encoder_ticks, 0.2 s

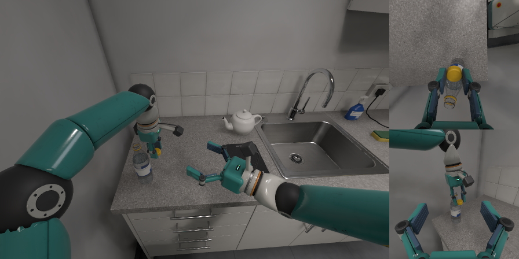R joints -4 5 139 116 54 22, 458 -35 1215, 58 81 2, 81 -58 -1, 96. L joints -19 38 66 -22 76 99, 583 107 1118, 15 0 -99, -96 25 -14, 30. Torso joints 572. Camera 147 -6 1561, 78 -5 -63, -6 -100 0
2007,2103,3627,3366,2664,2302,96,1827,2476,2798,1797,2912,3171,30,572

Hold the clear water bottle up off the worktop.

1963,2212,3588,3443,2664,2224,96,1823,2428,2761,1788,2956,3323,0,572
